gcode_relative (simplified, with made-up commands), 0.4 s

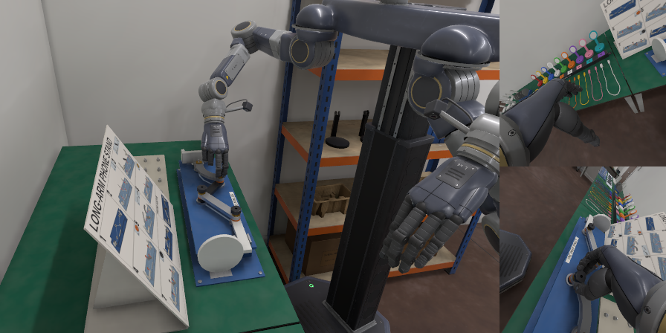R 363 -214 99, 0 0 -100, 35 94 0, 25, tips 14 26 124, 24 66 126, 6 66 125, -10 43 56, -22 41 51. L 337 397 279, 0 0 -100, -100 0 0, 96, tips 15 12 123, 21 -106 124, 4 -106 125, -13 -107 122, -28 -104 102. Base. Camera 781 628 613, -47 -75 -47, -87 50 6

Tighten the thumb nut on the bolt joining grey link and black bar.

T1 G91 G1 X-0.3 Y0.5 Z-0.6 A0.0 B0.1 C42.6 S34.3
T1 M100 (thumb) 0.1 -1.7 0.0
T1 M100 (index) 0.0 4.7 0.1
T1 M100 (middle) 0.0 3.5 0.0
T1 M100 (ring) 0.1 -4.3 5.8
T1 M100 (little) 0.2 -2.0 4.3
T2 G91 G1 X-0.2 Y-0.6 Z0.3
